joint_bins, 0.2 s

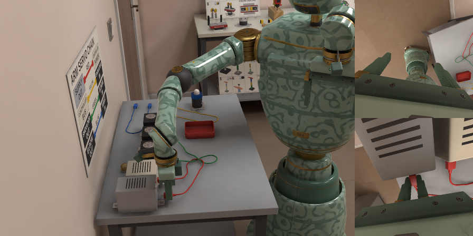R joints 89 30 -91 58 113 -95 114, 629 -259 36, 0 0 -100, -83 -56 1, 15. L joints 145 34 -108 105 161 -109 100, 437 146 347, 0 0 -100, 0 -100 0, 110. Torso joints 261. Base. Camera 1422 344 829, -73 -50 -47, -54 84 -6

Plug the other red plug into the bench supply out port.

128 129 127 130 123 130 129 0 128 128 128 128 128 128 128 255 128 128 128 128
